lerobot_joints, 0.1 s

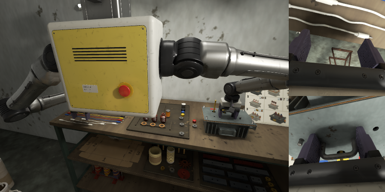R joints 42 83 -72 106 73 -59 30, 379 -502 122, 7 0 -100, 5 100 1, 69. L joints -18 54 -2 115 49 -86 21, 310 441 61, 0 0 -100, 0 -100 0, 94. Torso joints 461. Base. Camera -451 -207 573, 90 22 -38, 22 -97 -4
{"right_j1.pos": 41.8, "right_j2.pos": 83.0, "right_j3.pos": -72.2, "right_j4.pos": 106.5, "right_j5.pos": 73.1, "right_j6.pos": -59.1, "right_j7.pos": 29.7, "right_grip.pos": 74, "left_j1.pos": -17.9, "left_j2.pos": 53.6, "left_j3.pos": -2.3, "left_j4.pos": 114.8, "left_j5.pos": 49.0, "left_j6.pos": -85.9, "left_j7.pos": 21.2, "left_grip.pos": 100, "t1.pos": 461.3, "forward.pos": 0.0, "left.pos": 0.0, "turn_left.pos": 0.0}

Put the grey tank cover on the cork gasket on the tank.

{"right_j1.pos": 41.9, "right_j2.pos": 83.1, "right_j3.pos": -72.1, "right_j4.pos": 106.3, "right_j5.pos": 73.1, "right_j6.pos": -59.1, "right_j7.pos": 29.6, "right_grip.pos": 85, "left_j1.pos": -17.6, "left_j2.pos": 53.5, "left_j3.pos": -2.6, "left_j4.pos": 114.7, "left_j5.pos": 48.9, "left_j6.pos": -86.0, "left_j7.pos": 21.2, "left_grip.pos": 100, "t1.pos": 461.5, "forward.pos": 0.0, "left.pos": 0.0, "turn_left.pos": 0.0}
